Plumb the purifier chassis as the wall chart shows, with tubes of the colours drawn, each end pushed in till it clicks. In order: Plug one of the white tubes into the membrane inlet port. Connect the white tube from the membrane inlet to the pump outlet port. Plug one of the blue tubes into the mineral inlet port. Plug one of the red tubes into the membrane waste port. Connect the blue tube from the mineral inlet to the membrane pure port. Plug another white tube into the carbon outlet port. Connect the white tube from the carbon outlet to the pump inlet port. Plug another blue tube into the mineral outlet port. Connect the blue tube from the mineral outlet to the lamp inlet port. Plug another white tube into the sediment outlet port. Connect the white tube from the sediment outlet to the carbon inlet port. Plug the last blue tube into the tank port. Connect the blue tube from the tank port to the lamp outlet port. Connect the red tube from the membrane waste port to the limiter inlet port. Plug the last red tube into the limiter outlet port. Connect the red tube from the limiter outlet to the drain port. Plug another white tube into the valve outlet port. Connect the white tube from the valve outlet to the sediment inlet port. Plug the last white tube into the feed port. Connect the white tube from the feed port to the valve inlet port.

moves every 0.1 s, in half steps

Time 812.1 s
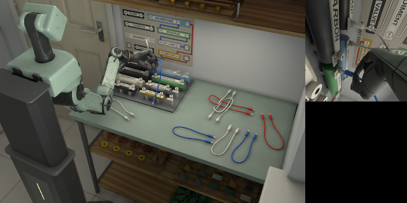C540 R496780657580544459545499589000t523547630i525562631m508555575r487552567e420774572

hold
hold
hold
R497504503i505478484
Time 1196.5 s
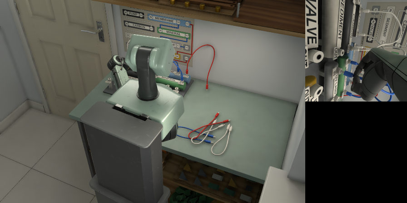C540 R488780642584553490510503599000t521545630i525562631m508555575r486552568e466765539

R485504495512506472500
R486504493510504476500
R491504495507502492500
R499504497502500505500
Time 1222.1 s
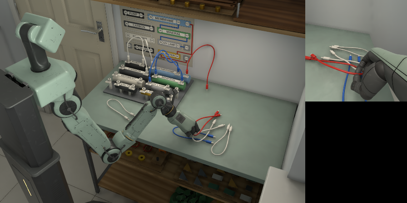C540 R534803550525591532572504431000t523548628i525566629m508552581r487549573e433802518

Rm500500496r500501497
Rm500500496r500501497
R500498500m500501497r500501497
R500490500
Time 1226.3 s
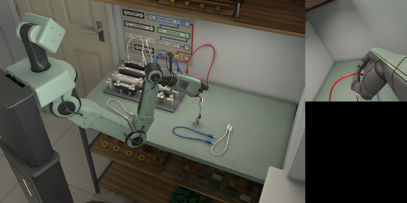C540 R542738555545565562578505438000t522548628i525566629m508554576r487551568e464784526

R515492494
R524488491
R531490490
R537492485
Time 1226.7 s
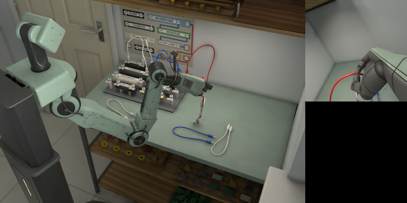C540 R547736554544565562579505438000t522548628i525566629m508554576r487551568e467781525

R542494483
R542496483494498500500
R537498483482498502500
R527498490473498504500
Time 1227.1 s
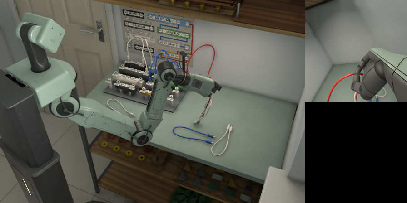C540 R556735550543569558579502439000t522548628i525566629m508554576r487551568e472777523

R518500496466496505500
R513500498465496505500
R512500496465496505500
R510502497464496507500
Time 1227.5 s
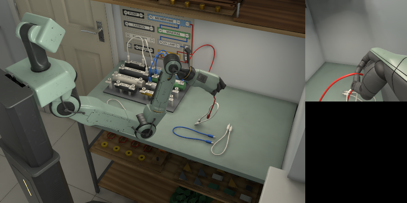C540 R560736548538584540581490443000t522548627i525566629m508554576r487551568e476771527

R509500499464496507500
R511500499465496505500
R511500499465496505500
R509502499464496507500
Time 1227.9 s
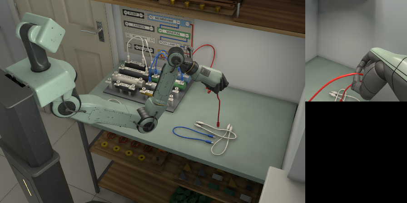C540 R562737546533593517584480450000t522548627i525566629m508554576r487551568e478767533

R509502499464496507500
R509504499465496505500
R508504501465496505500
R508504501466496505500
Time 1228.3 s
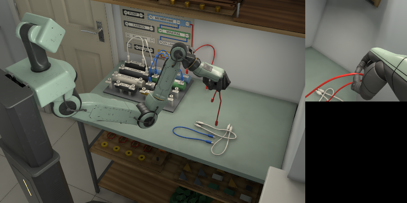C540 R564738545528596491587471460000t522548627i525566629m508554576r487551568e478764538

R508506501469496504500
R509508499473498504500
R509510499480498504500
R508510501487498502500
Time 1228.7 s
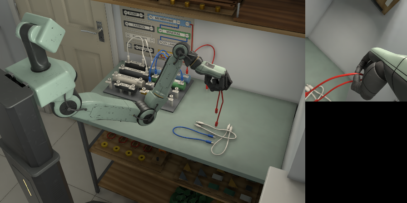C540 R566740544525593473589467468000t522548627i525566629m508554576r487551568e476764541

R506512500491498501500
hold
hold
hold
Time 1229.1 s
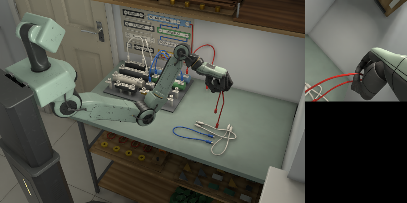C540 R567741544524592469589466470000t522548627i525566629m508554576r487551568e476764541

R500500500
hold
hold
hold
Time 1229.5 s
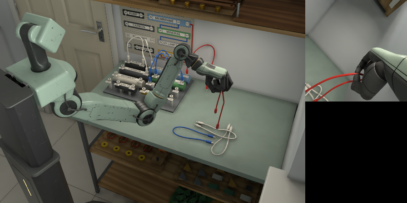C540 R567741544524592469589466470000t522548627i525566629m508554576r487551568e476764541

hold
hold
hold
hold
hold
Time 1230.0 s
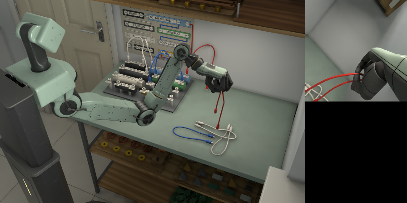C540 R567741544524592469589466470000t522548627i525566629m508554576r487551568e476764541

hold
hold
R515498499
R531496496
R540496495
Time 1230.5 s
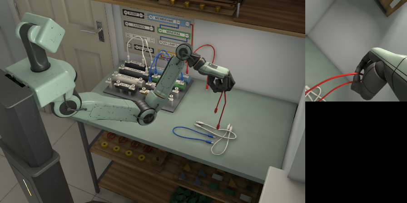C540 R570741544524592469589467470000t522548627i525566629m508554576r487551568e478762541

R546498495503500499500
R555496494504500499500
R566496493504500499500
R574498494508500501500
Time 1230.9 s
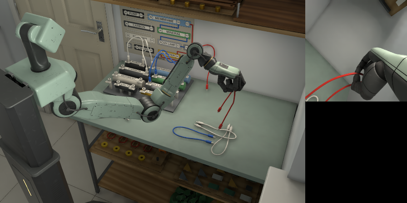C540 R582740542523593471589468469000t522548627i525566629m508554576r487551568e483755539

R580500494513500500500
R580504496517502500500
R579508498521502501500
R577512499527500501500
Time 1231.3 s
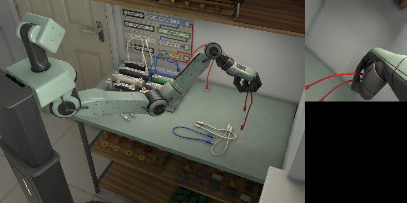C540 R599742542521596481589474464000t522548627i525566629m508554576r487551568e492742535

R573516502532502500500
R563522502535504502500
R551524507539502503500
R540526505540502501500
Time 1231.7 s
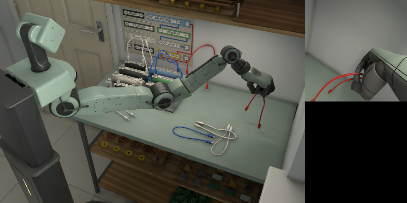C540 R613747544517598506589487457000t522548627i525566629m508554576r487551568e498729529

R533530503540502501500
R522540499539502503500
R513548492537504504500
R501560479527502503500i504480488
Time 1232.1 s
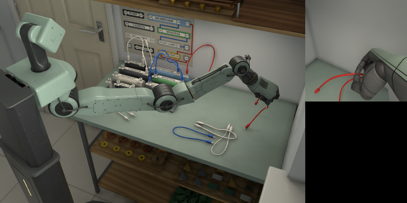C540 R618755545515594532588502453000t522548627i525566629m508554576r487551568e500727521

R488566466513500500500
R479566457504500499500
R476558454
R473556449
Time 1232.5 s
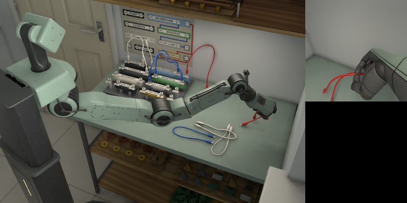C540 R615769536515592537588505453000t522548627i525566629m508554576r487551568e496743515

R471554448
R471556448
R473556449
R475556451
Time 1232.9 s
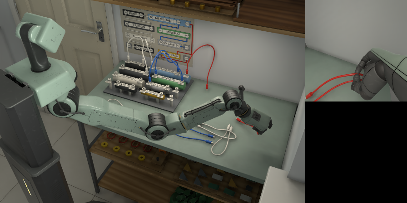C540 R608781524515592537588505453000t522548627i525566629m508554576r487551568e490757508

R475556451
R473558450
R475558451
R476558454
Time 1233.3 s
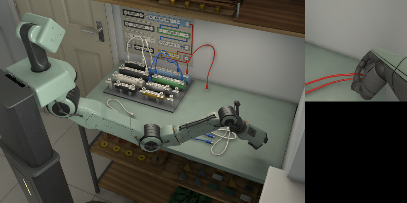C540 R603794514515591538588505453000t522548627i525566629m508554576r487551568e483767503

R477558456
R479552461
R483546469
R487540476
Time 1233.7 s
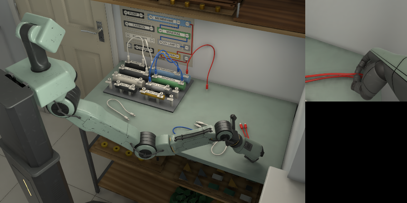C540 R598805505515591538588505453000t522548627i525566629m508554576r487551568e478774498

R489534482
R492528487
R495524490
R498512495
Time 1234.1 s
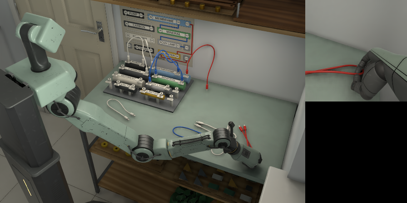C540 R597812502515591538588505453000t522548627i525566629m508554576r487551568e475777497

hold
hold
hold
hold
R500500500t503519488i503482489m500499501r500500501
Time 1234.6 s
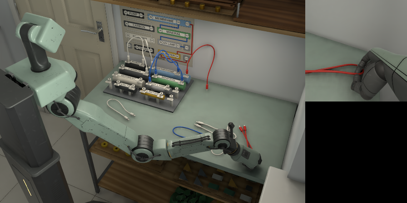C540 R596812502515592538588505453000t522548627i525566629m508554576r487551568e475777497

Rt502508494i502492495m500499506r500498505
Rt500496500i499503500m500500507r500500508
Rt500491501i498508501m500498510r500498510
Rt500491502i497508502m500499509
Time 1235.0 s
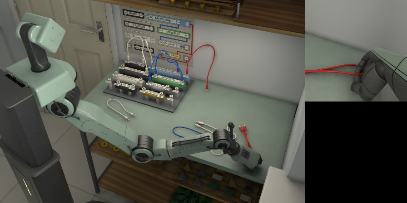C540 R596812502515592538588505453000t522544627i525570629m508553584r487550576e475777497

Rt500493502i498506502
Rt500498501i499501501
hold
Rt500501500i500499500
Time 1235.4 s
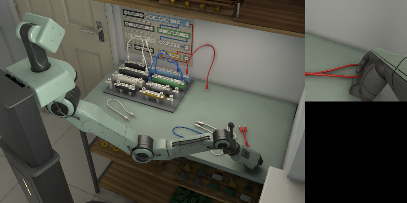C540 R596812502515592538588505453006t522538629i524574631m508552590r487549579e475777497

hold
hold
hold
R499482502t500497499i500503499
R496464505500498500500t500495499i499505499
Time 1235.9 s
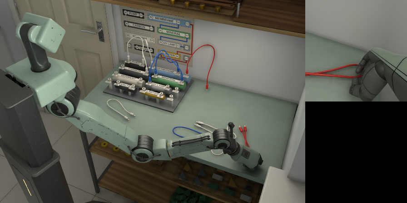C540 R596811502515591538588505453007t522538629i524575631m508552590r487549579e475777497

R491454514499490504500
R488454523497480508500i500502500
R483456532497472508500
R478464539497468508500
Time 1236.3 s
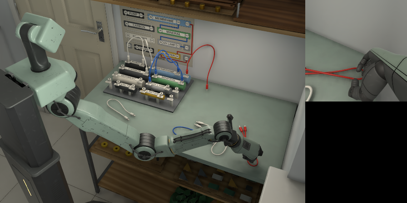C540 R593801507506593537593508465013t522534628i523579630m508552590r487549579e478774497

R476472545497466508500
R473478548497464508500
R473484548497464508500
R472488550498464506500
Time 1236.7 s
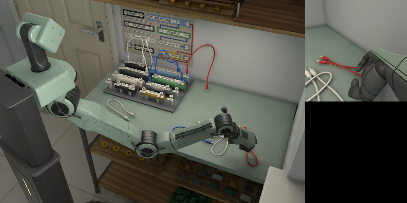C540 R587796516492593535599512490013t522534628i523579630m508552590r487549579e481771499

R472490550500462506500
R472492550501462504500
R472492550499464502500
R472494550499464502500
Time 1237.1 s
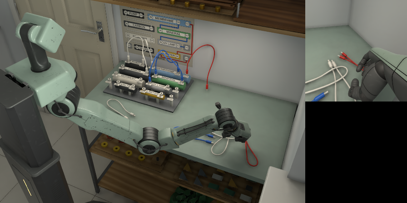C540 R580794527481593530597514518013t522534628i523579630m508552590r487549579e482769501

R472494550502464501500
R470496549502464501500
R472496550502464501500
R472494550504464499500
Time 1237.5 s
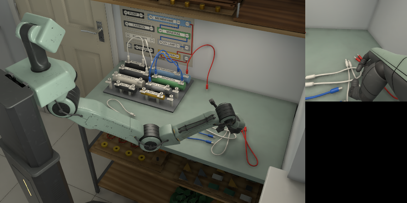C540 R574793538473593524589514544013t522534628i523579630m508552590r487549579e484767505

R473496548504464499500
R473498548503464497500
R473500548503464497500
R471502547505464498500
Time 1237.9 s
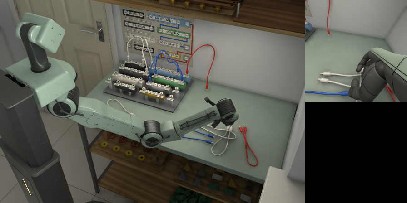C540 R568793549469594518573511567013t522534628i523579630m508552590r487549579e485765508

R474506544506466496500
R478512539506470496500
R480518533505478498500
R483524530505484498500
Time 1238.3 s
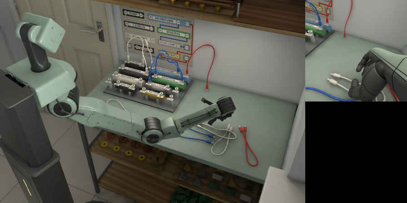C540 R562795557468594514556507582013t522534628i523579630m508552590r487549579e485764512

R490528518503492499500
R495526509
R497516503
hold
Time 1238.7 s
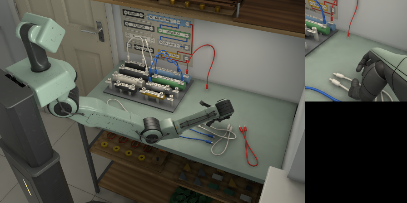C540 R561801560468594514553505585013t522534628i523579630m508552590r487549579e484766513

hold
hold
R489512509500494500500t500503500i500497500
R479524518500490500500t500502500i500498500
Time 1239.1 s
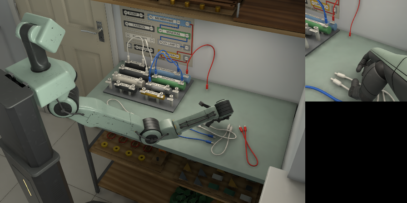C540 R559802561468594513551505586011t522535628i523577630m508552590r487549579e483766513

R473534523500488500500t501509497i501491496m500500497r500500498
R476536521500488500500t500501500i500498500m499500500r500500501
R483534513t500501500i500498500m499500500r500500501
R492528506500498500500t500507497i501492497m500500498r500500498
